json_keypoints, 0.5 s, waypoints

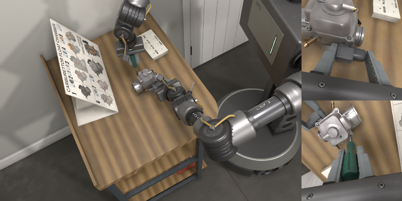R 609 -157 955, 0 0 -100, 100 -10 0, 20. L 523 -86 834, 19 -79 -58, -97 -24 0, 50. Base. Camera 623 654 1989, -3 -50 -86, -96 26 -12
{"right": {"points": [608.4, -156.7, 1075.0, 588.7, -154.8, 955.0, 628.6, -158.7, 955.1]}, "left": {"points": [499.9, 9.3, 903.0, 489.1, -94.4, 834.1, 557.3, -77.6, 833.8]}, "base": [0.0, 0.0, 0.000]}

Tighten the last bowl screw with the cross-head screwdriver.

{"right": {"points": [602.9, -152.6, 1073.7, 598.6, -137.8, 953.8, 607.2, -167.0, 953.7]}, "left": {"points": [499.7, 9.0, 902.7, 493.8, -93.5, 833.5, 552.9, -78.9, 833.6]}}
